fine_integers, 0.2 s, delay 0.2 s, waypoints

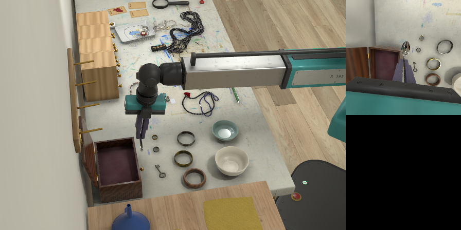R 677 582 136, 10 10 -99, -73 -67 -15, 6. Camera -34 1454 1390, 38 -58 -72, -83 -56 1
67699,58248,13613,-27507,12095,-797,582

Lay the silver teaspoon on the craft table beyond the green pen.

67958,48157,13632,-27560,12109,-811,604
